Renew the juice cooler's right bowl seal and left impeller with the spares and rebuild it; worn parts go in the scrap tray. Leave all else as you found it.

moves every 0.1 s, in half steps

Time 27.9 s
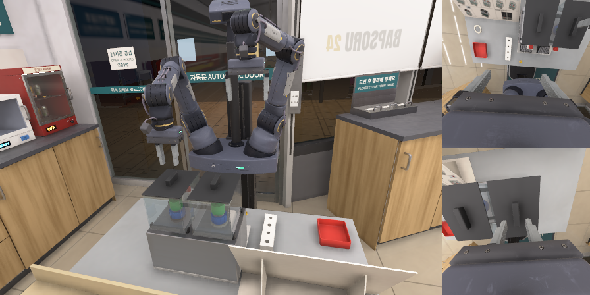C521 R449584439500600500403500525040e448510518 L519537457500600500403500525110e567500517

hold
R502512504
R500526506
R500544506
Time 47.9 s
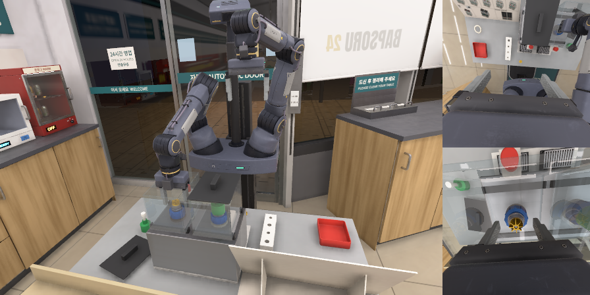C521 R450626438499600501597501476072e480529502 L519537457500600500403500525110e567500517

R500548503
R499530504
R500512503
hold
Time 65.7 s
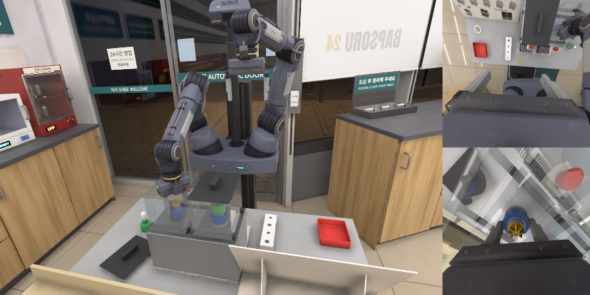C521 R450630438500600500578500562057e471526501 L519537457500600500403500525110e567499517

R497500503500390500500
R497500503501392501500
R497500503501394501500
R497500503501392501500
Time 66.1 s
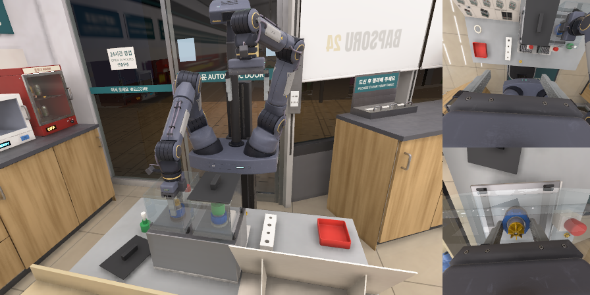C521 R450630439499600500511500599057e464524502 L519537457500600500403500525110e567499517

R496500502501390501500
R496500502501390501500
R497500500501392501500
R497500500501392501500
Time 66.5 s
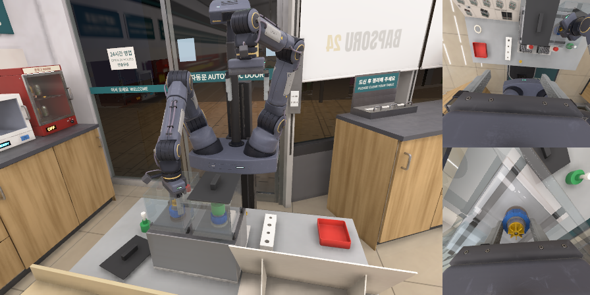C521 R450630439500600499436500577057e455523503 L519537457500600500403500525110e567499517

R497500500501390501500
R497500500501392501500
R497500500501392501500
R497500500500392503500
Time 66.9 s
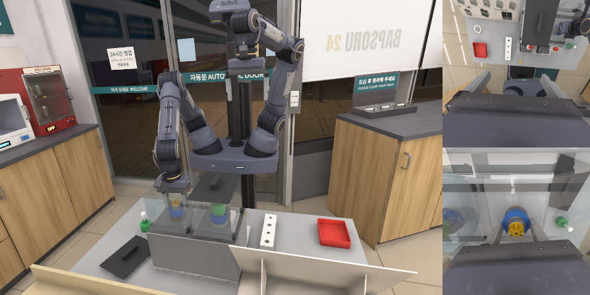C521 R450630439500600500400500506057e446524503 L519537457500600500403500525110e567499516

R499500499499392501500
R499500499499390501500
R500500500499390501500
R500500500499394501500
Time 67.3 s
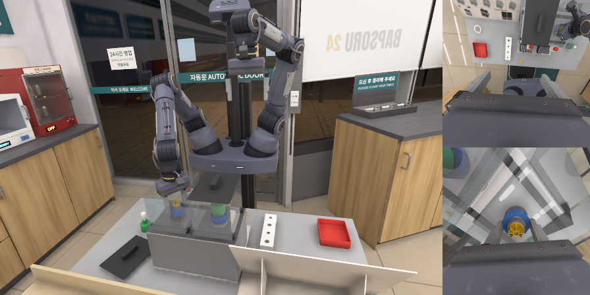C521 R449630439500600501426500433057e439525503 L519537457500600500403500525110e567499517

R500500500500394500500
R500500500500390500500
R500500500500390500500
R500500500500392500500
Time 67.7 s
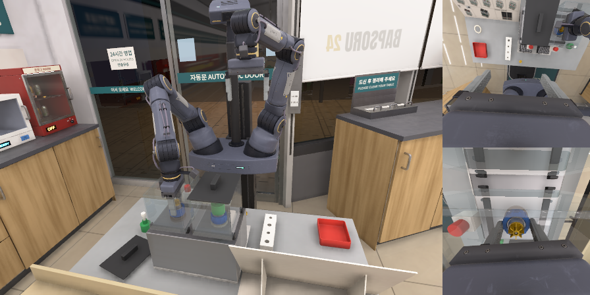C521 R449630439499600500496500400057e432528503 L519537457500600500403500525110e567499517

R501500501500392500500
R500500503500392500500
R500500503500392500500
R500500503500392500500
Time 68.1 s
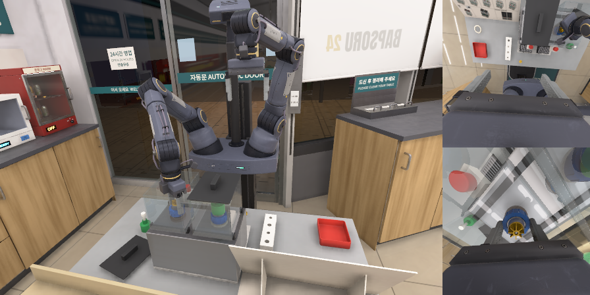C521 R449630438499600500569500427057e426531503 L519537457500600500403500525110e567499517

R500500503500390500500
R500500503501400501500
R500496503501434501500
R500492503
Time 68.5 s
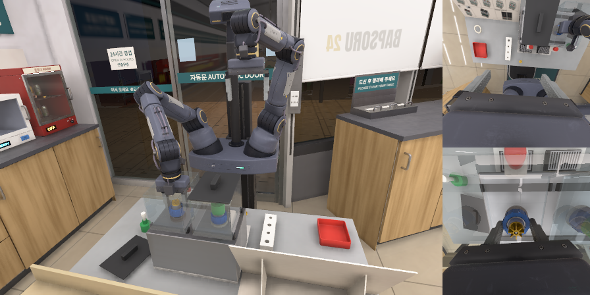C521 R449629438499600500599501486057e422534503 L519537457500600500403500525110e567499517

R500494503500496500500
hold
R500500503
hold
R500496503
R500484503
